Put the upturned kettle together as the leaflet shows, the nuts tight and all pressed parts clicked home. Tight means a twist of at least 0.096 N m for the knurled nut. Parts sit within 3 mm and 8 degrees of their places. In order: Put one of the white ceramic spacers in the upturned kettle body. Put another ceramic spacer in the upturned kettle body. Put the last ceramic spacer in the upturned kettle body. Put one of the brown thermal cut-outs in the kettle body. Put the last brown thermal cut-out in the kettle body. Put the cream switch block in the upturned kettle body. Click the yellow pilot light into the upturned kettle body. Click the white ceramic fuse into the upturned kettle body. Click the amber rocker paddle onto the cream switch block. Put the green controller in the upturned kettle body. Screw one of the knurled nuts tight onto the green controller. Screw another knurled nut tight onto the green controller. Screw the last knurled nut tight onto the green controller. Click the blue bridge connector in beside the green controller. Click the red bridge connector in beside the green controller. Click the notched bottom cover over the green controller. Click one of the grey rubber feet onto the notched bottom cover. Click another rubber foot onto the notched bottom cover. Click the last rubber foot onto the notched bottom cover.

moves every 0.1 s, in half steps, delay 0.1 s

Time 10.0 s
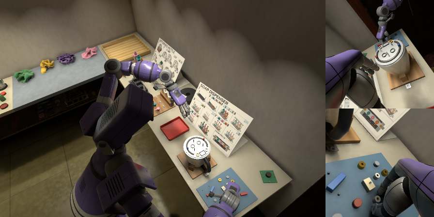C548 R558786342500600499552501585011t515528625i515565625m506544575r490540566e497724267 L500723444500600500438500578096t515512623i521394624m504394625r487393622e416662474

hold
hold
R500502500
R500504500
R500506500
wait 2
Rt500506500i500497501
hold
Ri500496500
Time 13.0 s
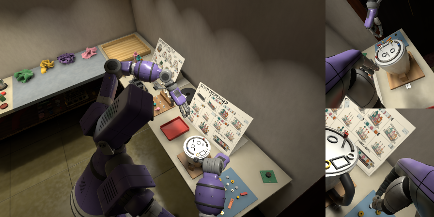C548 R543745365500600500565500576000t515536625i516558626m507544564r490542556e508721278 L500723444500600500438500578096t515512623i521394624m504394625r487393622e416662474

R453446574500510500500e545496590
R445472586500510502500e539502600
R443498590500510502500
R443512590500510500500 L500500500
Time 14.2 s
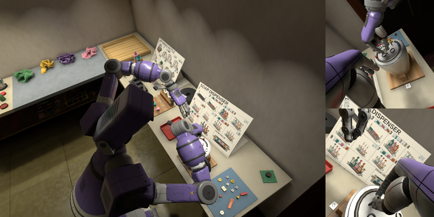C548 R518737404500600499578501563001t515536625i516558626m507545563r490543556e520722324 L500723444500600500438500578096t515512623i521394624m504394625r487393622e416662474

R500504498
R500506498t502510497
R500508498
R500510500
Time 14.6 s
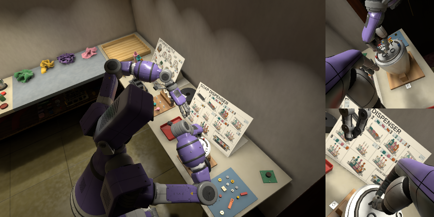C548 R518738404499600500578501563001t515536625i516558626m507545563r490543556e520722324 L500723444500600500438500578096t515512623i521394624m504394625r487393622e416662474

R500514500
R500518500
R500518500
R500520500
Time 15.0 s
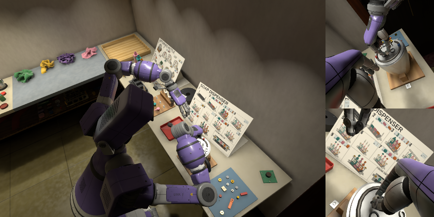C548 R518741404499600500578501563001t515536625i516559626m507545563r490543556e519724323 L500723444500600500438500578096t515512623i521394624m504394625r487393622e416662474

R500518500
R500518500
R500514500
hold
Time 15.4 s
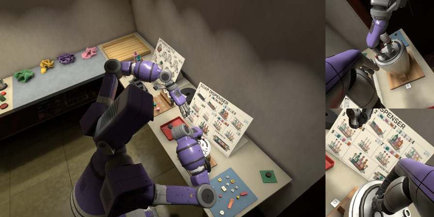C548 R518744404499600500578501563001t515536625i516559626m507545563r490543556e518726322 L500723444500600500438500578096t515512623i521394624m504394625r487393622e416662474

hold
hold
Rt501505499i501495499
Rt500499500i500499500
Ri500501500
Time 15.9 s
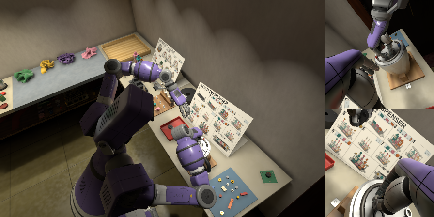C548 R518745404499600500578501563001t515536625i516559626m507545563r490543556e518726321 L500723444500600500438500578096t515512623i521394624m504394625r487393622e416662474

Rt500499500i500502500
Rt500498500i499502500
Rt500497500i499503500
Rt500494500i499507499m500498503r500499504
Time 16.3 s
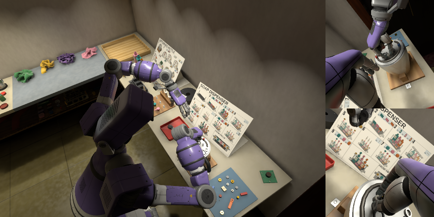C548 R518745404499600500578501563004t515534625i516561626m507545563r490543556e518726321 L500723444500600500438500578096t515512623i521394624m504394625r487393622e416662474

Ri499505499m500499504r500499505
Ri500503499m500499508r500499505
Rr500499505
R500490500t499498499i500499500r500499505
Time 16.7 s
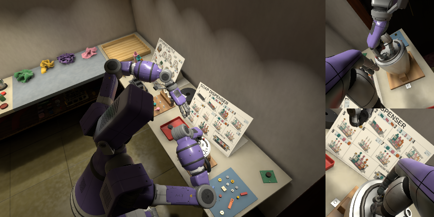C548 R518745404499600500578501563010t515529625i515566625m507544567r490542560e518726321 L500723444500600500438500578096t515512623i521394624m504394625r487393622e416662474

R502470498m500500502r500499504
R512458486500496498500m499500502
R530460464500486500500m499500502
R550466438500476500500t500501500m500500502
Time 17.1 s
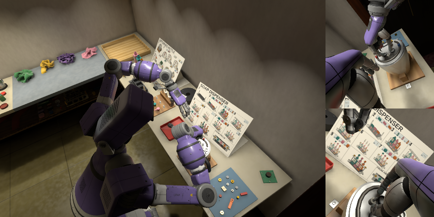C548 R519740403500600500577500564012t515527624i515566625m507543572r490540565e519724322 L500723444500600500438500578096t515512623i521394624m504394625r487393622e416662474

R565472420500472500500
R571482413500470500500e491472382
R571494415500470500500
R567516418500470500500
